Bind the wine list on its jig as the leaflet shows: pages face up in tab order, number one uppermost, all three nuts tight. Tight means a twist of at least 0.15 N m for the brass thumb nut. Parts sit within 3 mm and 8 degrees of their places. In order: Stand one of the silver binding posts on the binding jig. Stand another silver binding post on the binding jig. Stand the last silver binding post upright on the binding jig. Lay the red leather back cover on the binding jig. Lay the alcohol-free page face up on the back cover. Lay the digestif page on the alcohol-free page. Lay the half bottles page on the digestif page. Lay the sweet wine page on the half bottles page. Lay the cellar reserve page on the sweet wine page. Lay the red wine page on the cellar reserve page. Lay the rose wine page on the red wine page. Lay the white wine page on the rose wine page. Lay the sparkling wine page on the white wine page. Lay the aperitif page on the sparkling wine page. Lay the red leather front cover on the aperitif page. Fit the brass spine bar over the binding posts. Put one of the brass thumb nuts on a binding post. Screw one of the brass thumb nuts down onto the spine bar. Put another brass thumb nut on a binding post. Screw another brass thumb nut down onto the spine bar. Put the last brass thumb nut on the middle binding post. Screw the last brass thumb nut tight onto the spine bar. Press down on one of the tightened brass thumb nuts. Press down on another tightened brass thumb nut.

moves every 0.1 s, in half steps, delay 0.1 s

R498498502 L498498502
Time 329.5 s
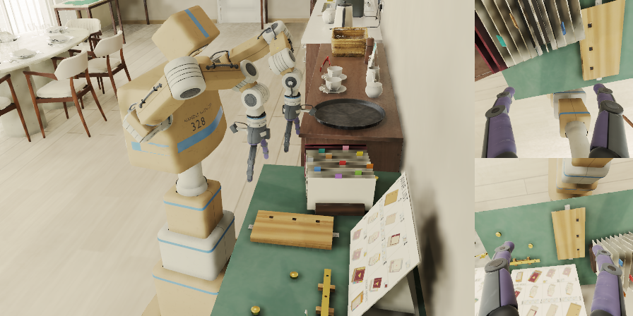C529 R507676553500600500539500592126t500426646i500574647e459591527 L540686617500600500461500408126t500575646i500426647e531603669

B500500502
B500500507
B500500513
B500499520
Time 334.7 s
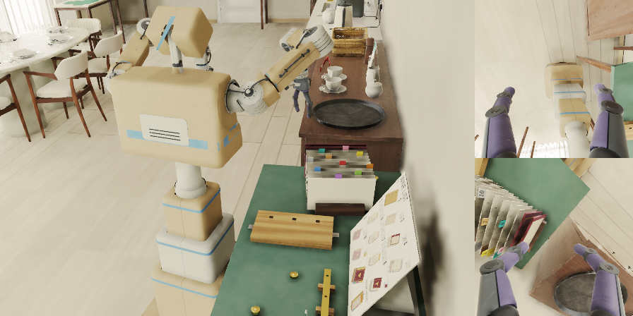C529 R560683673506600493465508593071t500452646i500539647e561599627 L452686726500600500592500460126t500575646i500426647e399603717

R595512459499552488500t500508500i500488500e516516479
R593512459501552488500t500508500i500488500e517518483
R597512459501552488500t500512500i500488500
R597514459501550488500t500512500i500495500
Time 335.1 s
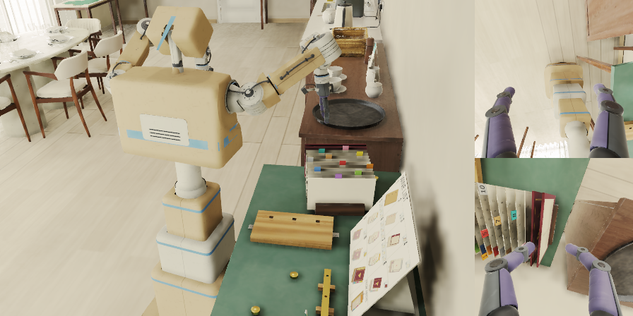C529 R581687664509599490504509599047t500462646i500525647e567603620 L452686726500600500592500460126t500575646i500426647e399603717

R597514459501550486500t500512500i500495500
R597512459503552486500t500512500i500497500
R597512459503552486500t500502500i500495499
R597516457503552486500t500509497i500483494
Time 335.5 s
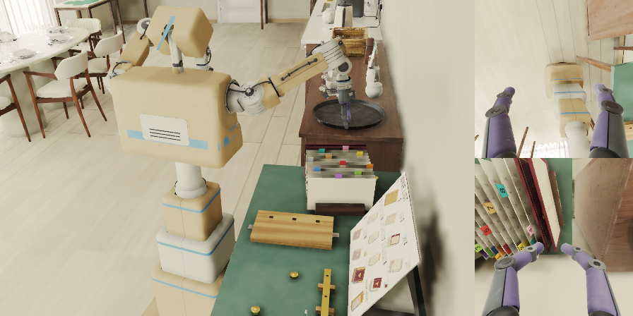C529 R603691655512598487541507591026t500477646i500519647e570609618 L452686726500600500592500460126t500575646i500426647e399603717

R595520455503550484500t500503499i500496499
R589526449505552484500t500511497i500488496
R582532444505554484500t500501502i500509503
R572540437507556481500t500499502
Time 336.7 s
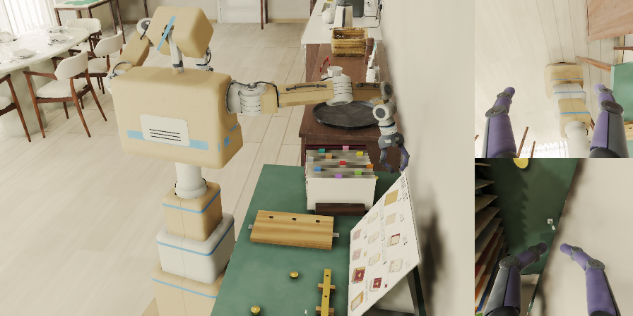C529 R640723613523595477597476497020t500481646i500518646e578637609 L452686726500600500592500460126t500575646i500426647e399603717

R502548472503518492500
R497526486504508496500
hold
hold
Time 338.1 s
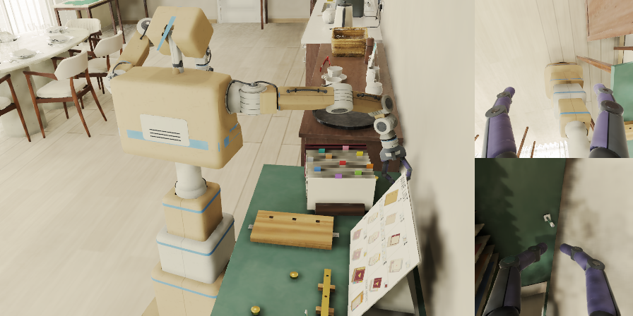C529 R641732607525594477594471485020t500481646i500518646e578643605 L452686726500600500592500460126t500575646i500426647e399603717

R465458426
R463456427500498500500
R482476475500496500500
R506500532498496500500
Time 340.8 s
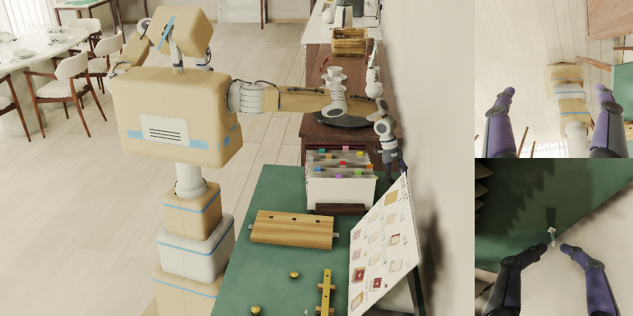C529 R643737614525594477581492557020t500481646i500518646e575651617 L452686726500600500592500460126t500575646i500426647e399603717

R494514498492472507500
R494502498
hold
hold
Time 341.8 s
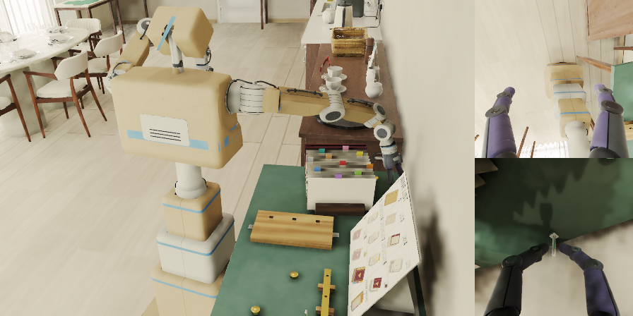C529 R644742614525594478567500575013t500486646i500515647e574655619 L452686726500600500592500460126t500575646i500426647e399603717

Rt500505500i500495500
Rt500506500i500495500
Rt500501499i500499499
Rt500504497i500494497
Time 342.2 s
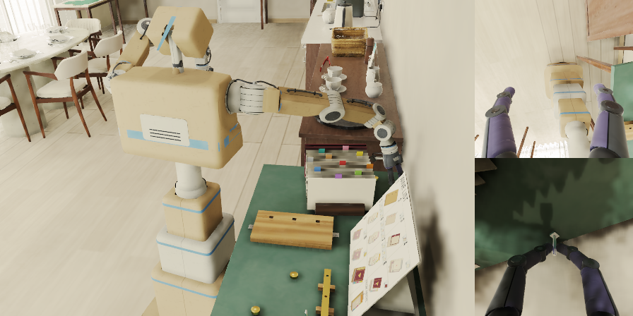C529 R644742614525594477567500575003t500491647i500511647e574656620 L452686726500600500592500460126t500575646i500426647e399603717

Rt500507496i500490495
hold
Rt500506498
R494490496
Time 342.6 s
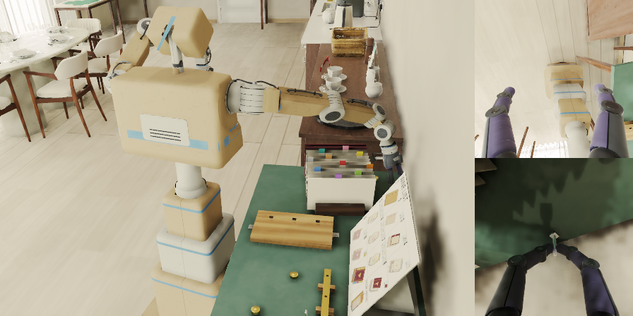C529 R644742614525594477567500575002t500492645i500510646e573656620 L452686726500600500592500460126t500575646i500426647e399603717

R494470498
R494448500500498498500
R493430511502492498500
R494422527502482496500
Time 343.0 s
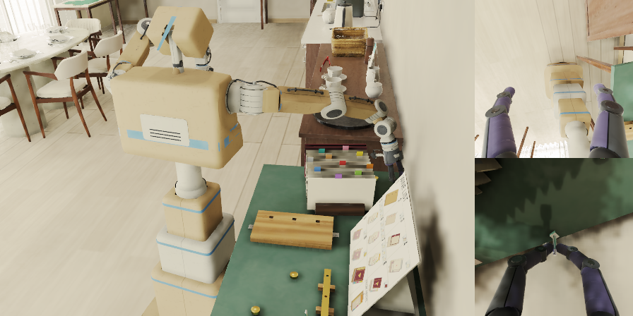C529 R644737615526594478566500575002t500492646i500510646e575650617 L452686726500600500592500460126t500575646i500426647e399603717

R495420542501474492500
R498424554501468490500e504464466 Le506502500
R498424560501466490500
R500426558501466488500
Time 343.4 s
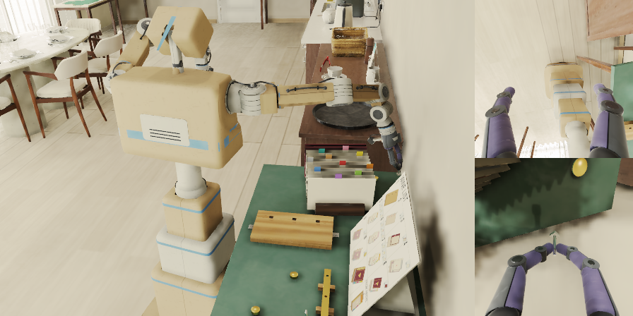C529 R644721624534593485551495586002t500492646i500510646e578637607 L452686726500600500592500460126t500575646i500426647e399603717

R498428558501466488500
R496428560499464486500
R486434559497464484500
R476442556497466486500
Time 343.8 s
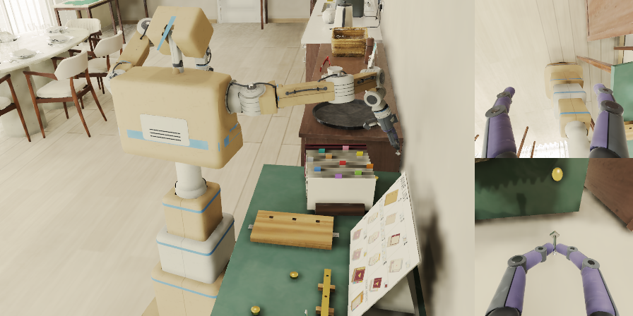C529 R645706637545589495527491596002t500492646i500510646e578632602 L452686726500600500592500460126t500575646i500426647e399603717

R462450555497468492500
R446454558498468498500e498480506
R428462557496468502500e496478506
R414472554496470504500e497480508
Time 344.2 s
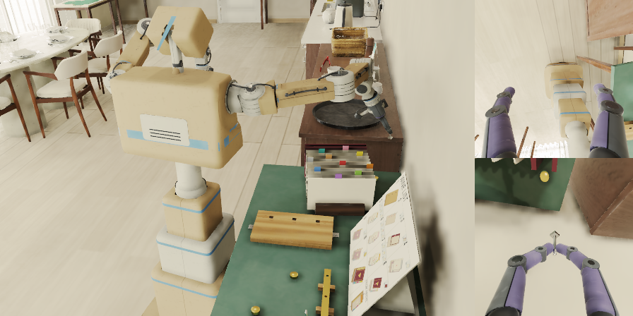C529 R638695650551586506502492600002t500492646i500510646e577629600 L452686726500600500592500460126t500575646i500426647e399603717

R404480553496470504500
R401482551496470504500
R401482549496472504500e496476522
R401484549498472504500e494470527
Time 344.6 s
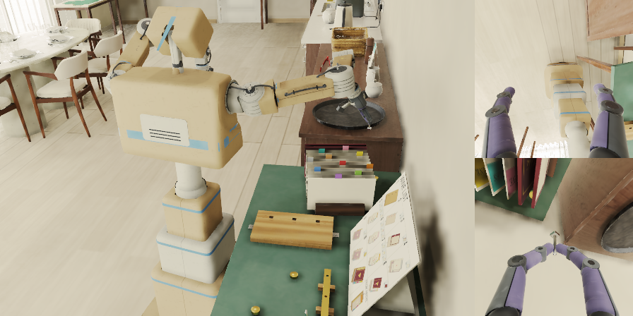C529 R620691662548587514479495598002t500492646i500510646e577625601 L452686726500600500592500460126t500575646i500426647e399603717

R403484549498472502500e490462533
R407486547498472502500e489464535
R421488540498476502500e490472533
R440490530498482504500
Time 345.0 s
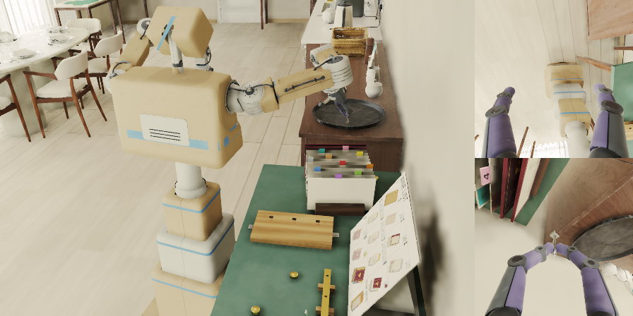C529 R600688673544587522460497592002t500492646i500510646e575618606 L452686726500600500592500460126t500575646i500426647e399603717

R465494515498490504500
R486496503
hold
hold
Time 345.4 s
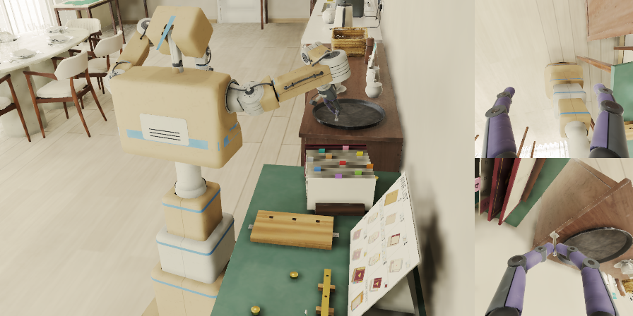C529 R592687677540588525452497588002t500492646i500510646e574616609 L452686726500600500592500460126t500575646i500426647e399603717

hold
hold
hold
R500498498
hold
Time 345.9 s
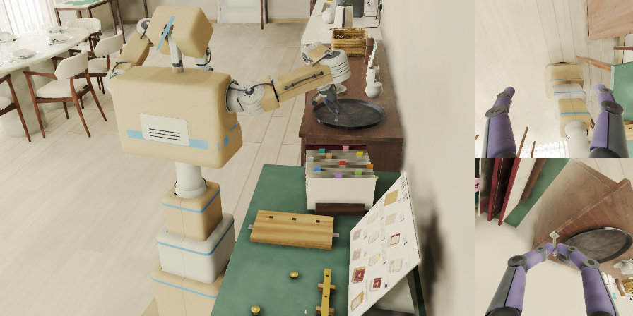C529 R592687677540588525452497588002t500492646i500510646e574616609 L452686726500600500592500460126t500575646i500426647e399603717

hold
hold
B499500498
B498498491
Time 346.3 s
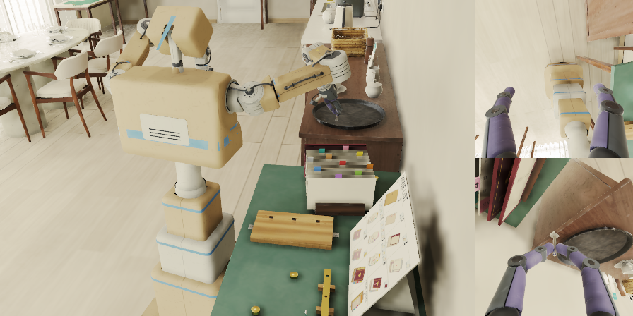C529 R593687677540588525452497588002t500492646i500510646e574616609 L452686726500600500592500460126t500575646i500426647e399603717

R496496498 B495496480
B492494469
B489492459
B487491449
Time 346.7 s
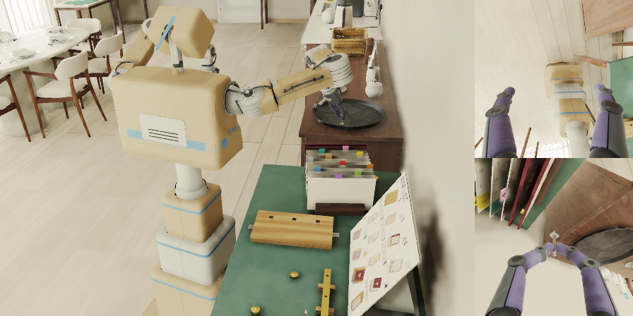C529 R596687663542588522459497591002t500492646i500510646e574616599 L459686722500600500589500454126t500575646i500426647e405603717

B485490441
B483488433
B481487428
B480487424
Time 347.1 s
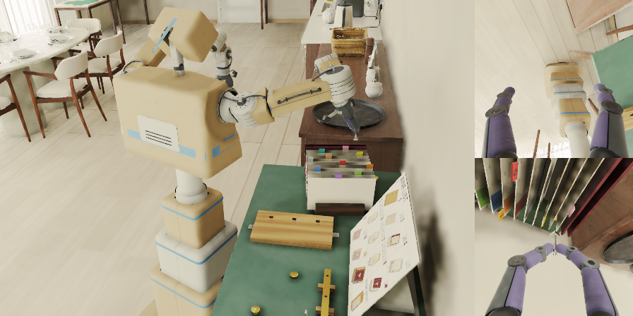C529 R602687626545588514476497597002t500492646i500510646e569616569 L478686708500600500579500439126t500575646i500426647e422603714

B479486421
R494496500500500498500 B478486419
R496496500 B479486421
B479486421
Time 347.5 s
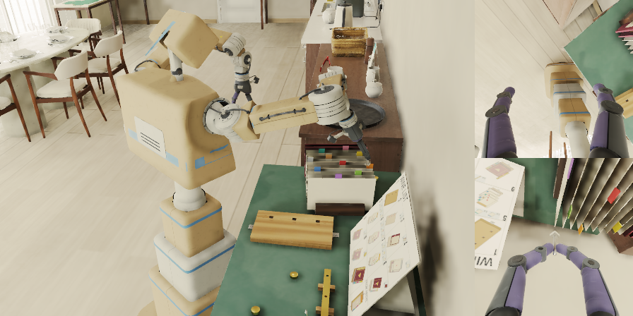C529 R599687576547588503499497600002t500492646i500510646e554616530 L498686686499600500562500422126t500575646i500426647e444603704

B480487426
B481488429
B484489437
B486490445
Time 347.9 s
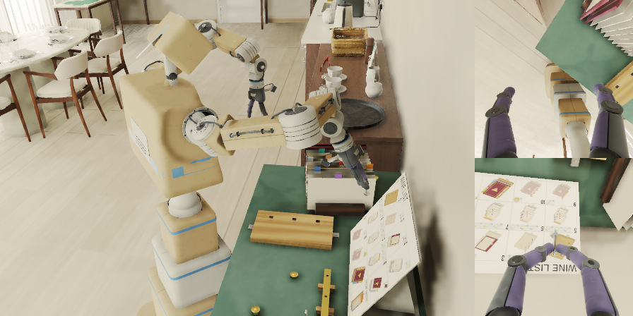C529 R586687533547588493521496598002t500492646i500510646e531616496 L511686662500600500544501410126t500575646i500426647e464603691

B488491453
B490493462
B493495473
B495497483
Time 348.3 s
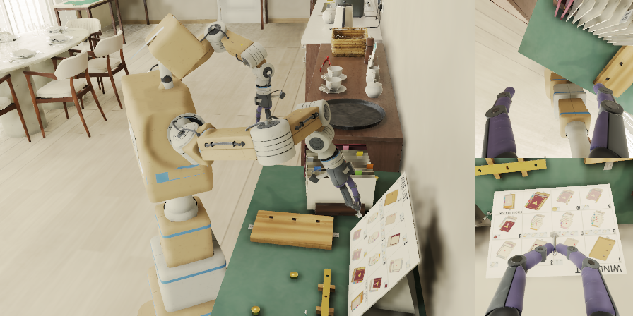C529 R574687509546588487533497594002t500492646i500510646e513616478 L516686646500600500532501405126t500575646i500426647e474603680

hold
hold
hold
hold
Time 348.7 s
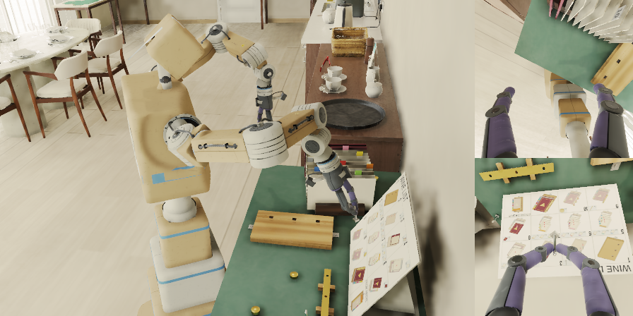C529 R572687505546588486535497594002t500492646i500510646e509616475 L517686644500600500530500405126t500575646i500426647e476603678

hold
hold
hold
hold
R494508523496492504500
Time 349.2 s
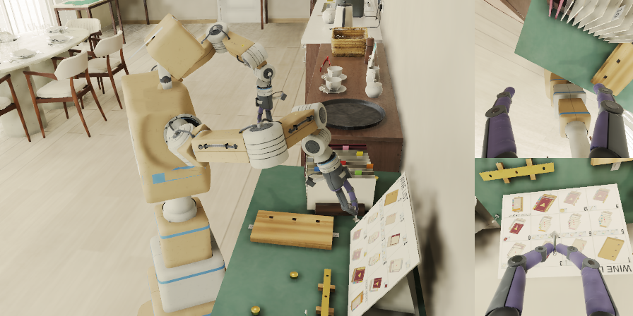C529 R572687505546588486535497594002t500492646i500510646e509616475 L517686644500600500530500405126t500575646i500426647e476603678

R491522545495484510500
R489536567493476517500
R488542581493472521500
R486546585493468521500
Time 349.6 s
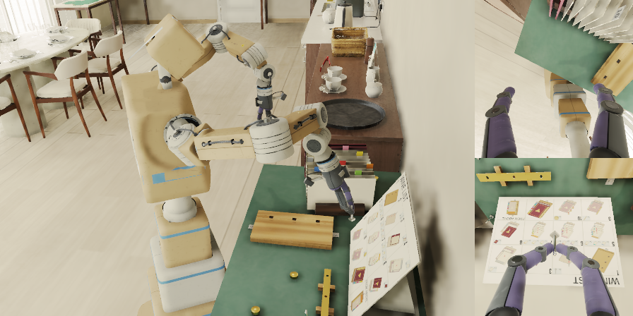C529 R571692514541590487525502597002t500492646i500510646e514615481 L517686644500600500530500405126t500575646i500426647e476603678

R484546585493468521500
R484546587495466520500e538506577
R484546589497466520500
R486546587497466520500
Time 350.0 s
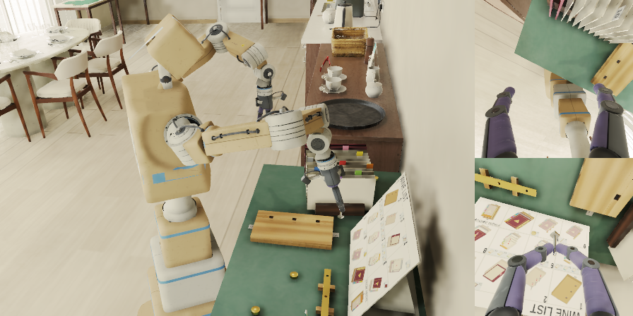C529 R568703532528595491501509600002t500492646i500510646e523617496 L517686644500600500530500405126t500575646i500426647e476603678

R486548585497466520500
R486548587499464518500
R484548587501464518500
R484546587503466518500
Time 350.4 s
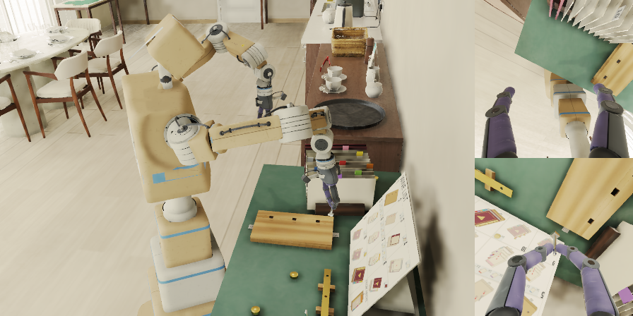C529 R566714551515599494474510596002t500492646i500510646e529622514 L517686644500600500530500405126t500575646i500426647e476603678

R486548585503466518500
R488548577503466516500
R487550569505468514500
R491548545505482508500
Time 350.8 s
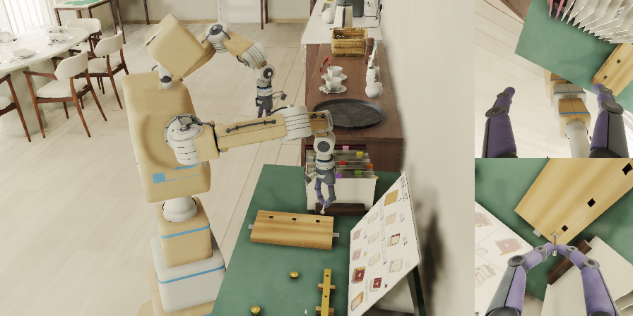C529 R563725569503600498450503586002t500492646i500510646e530630532 L517686644500600500530500405126t500575646i500426647e476602678

R495542520502494502500
R496524504
hold
R498498498
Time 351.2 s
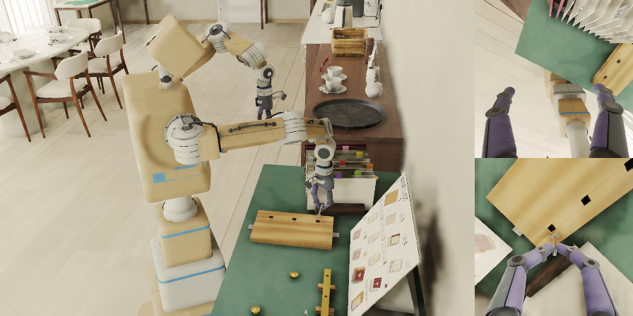C529 R562734575498600500442499582002t500492646i500510646e529638540 L517686644500600500530500405126t500575646i500426647e476602678

hold
hold
R496496498
hold
R494498494
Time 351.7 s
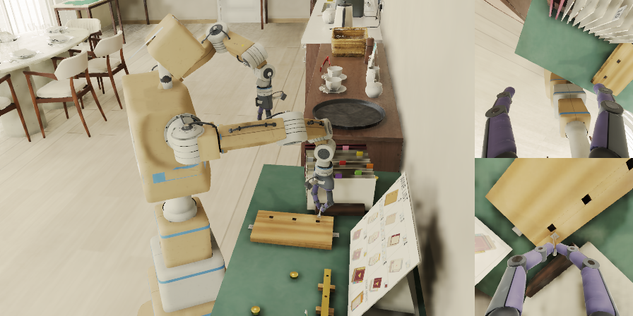C529 R562734575499600500442499582002t500492646i500510646e529638540 L517686644500600500530500405126t500575646i500426647e476603678

R491502489500502502500
R491504485502504504500
R491504485502502504500
R491504487500502504500
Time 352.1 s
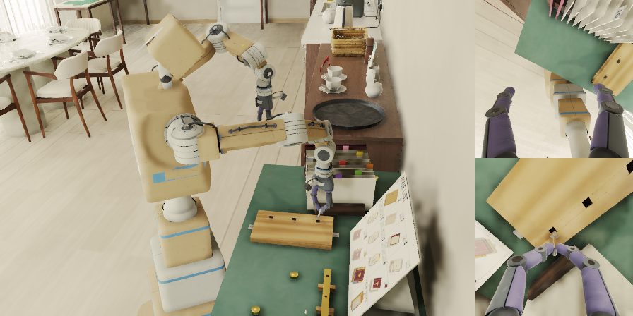C529 R561735573498600501444498583002t500492646i500510646e529638538 L517686644500600500530500405126t500575646i500426647e476603678

R494502494
R496502500
R498500506
R498498506
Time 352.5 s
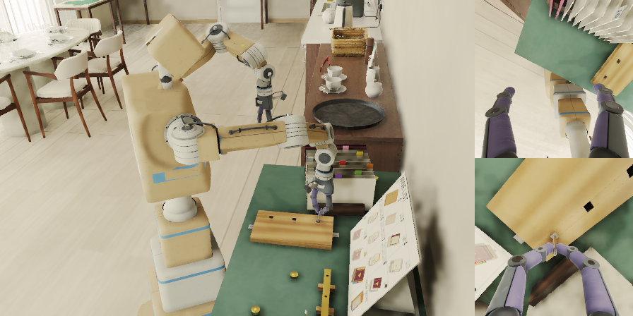C529 R561736572496600501444497583002t500492646i500510646e529639537 L517686644500600500530500405126t500575646i500426647e476603678

R500496502502500498500
R502496500
R502496498502500496500
R500498496502500494500
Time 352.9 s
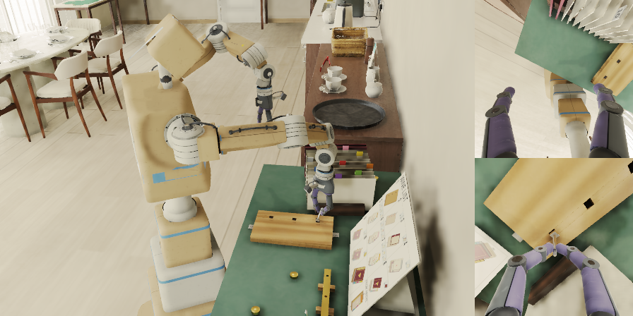C529 R562737573496600502444496583002t500492646i500510646e529639537 L517686644500600500530500405126t500575646i500426647e476603678

R496498496505500492500
R494496496507500489500
R492496497507500489500e504492470
R492496497507500489500e504494472
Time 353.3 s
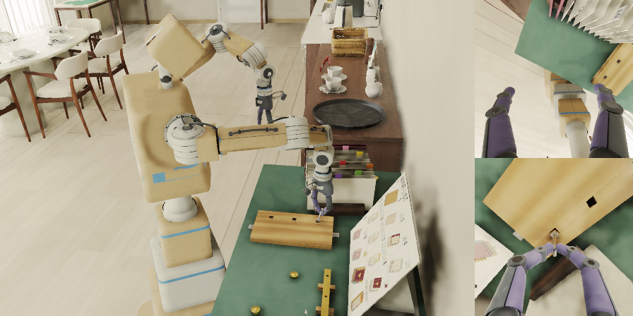C529 R562737572502600505444497583002t500492646i500510646e530639532 L517686644500600500530500405126t500575646i500426647e476603678

R492496497507500489500e504496474
R492498497507500489500
R492498497509500489500
R492498497507500489500
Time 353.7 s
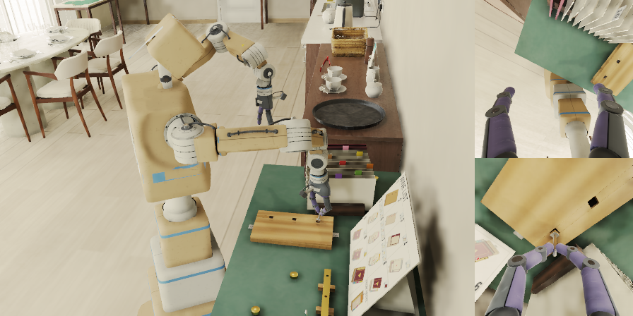C529 R561737572510599510444497583002t500492646i500510646e531637525 L517686644500600500530500405126t500575646i500426647e476602678

R492498497507500487500
R492498497507500489500
R492498497509500489500
R492498499507498489500
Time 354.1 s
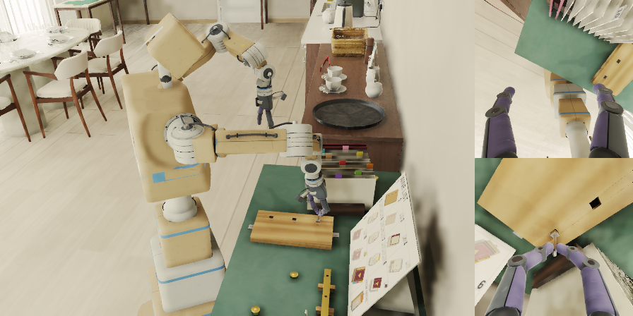C529 R560737571518597515444497583002t500492646i500510646e531637518 L517686644500600500530500405126t500575646i500426647e476602678

R492498499507500489500
R492498497507500487500
R492500497507500487500
R494498496505500492500
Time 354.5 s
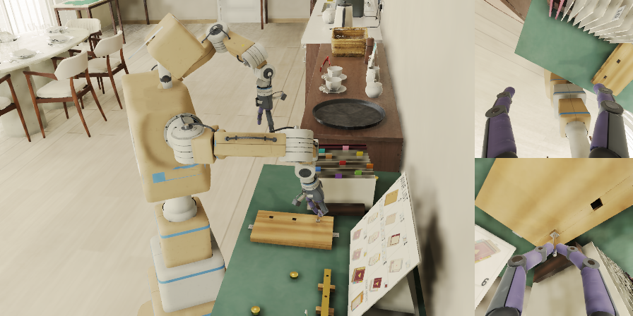C529 R559737571526594521443498582002t500492646i500510646e530638513 L517686644500600500530500405126t500575646i500426647e476602678

hold
hold
hold
hold
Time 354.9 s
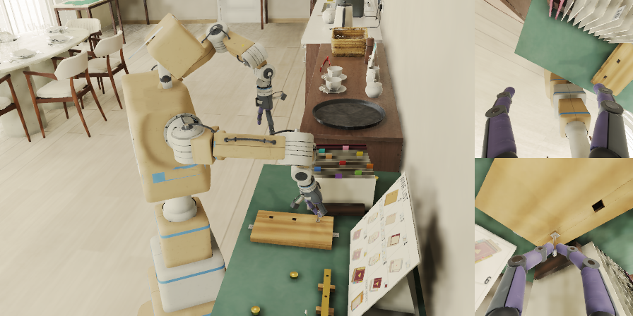C529 R559737570529593523443498582002t500492646i500510646e530639510 L517686644500600500530500405126t500575646i500426647e476602678

hold
R496498498
hold
hold
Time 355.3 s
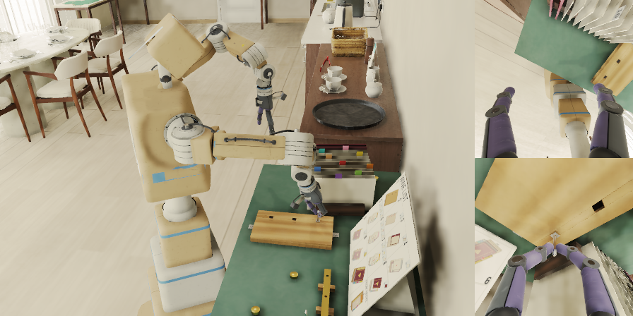C529 R558737570529593523443498582002t500492646i500510646e530639510 L517686644500600500530500405126t500575646i500426647e476602678

hold
Rt500503499i500496499
Rt500501500i500499500
Rt500498500i500502500
Rt500496500i500504500
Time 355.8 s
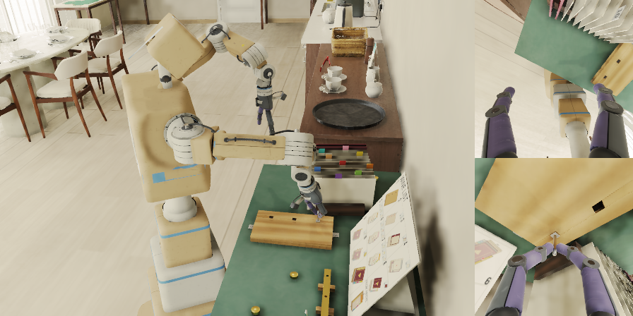C529 R558737570529593523443498582003t500491646i500511647e530639510 L517686644500600500530500405126t500575646i500426647e476602678

Rt500490500i500508500
Rt500491500
Rt500494500i500504500
Ri500501500
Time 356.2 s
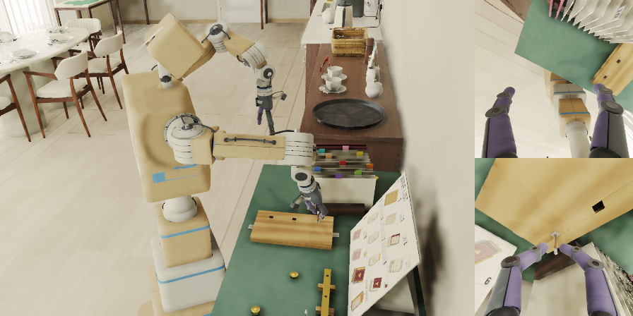C529 R558737570529593523443498582020t500482646i500518647e530639510 L517686644500600500530500405126t500575646i500426647e476602678

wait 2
R498482500
R498458500
R489442483500508500500
R475442454502522502500
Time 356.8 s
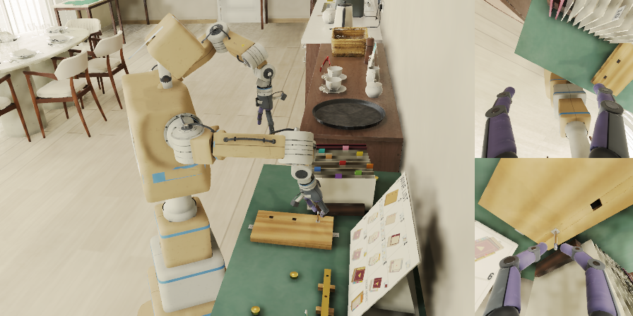C529 R559733570530593523443498582021t500481646i500518647e530637509 L517686644500600500530500405126t500575646i500426647e476602678

R467448426502538506500e484466445
R461460409505550508500e477470437
R467472398504556506500
R476480391504556506500
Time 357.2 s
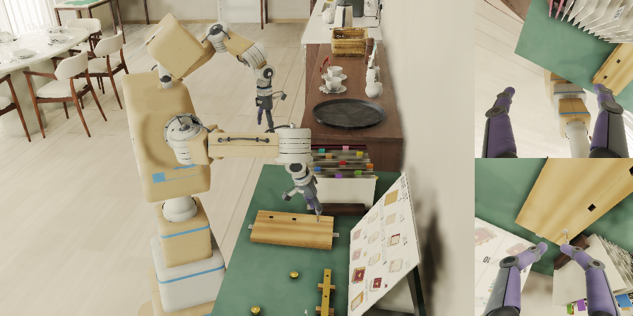C529 R553723556532593518465494594021t500481646i500518647e526629497 L517686644500600500530500405126t500575646i500426647e476602678

R488486391504552506500
R498490388502550504500
R504492389502546502500
R508496389504542500500
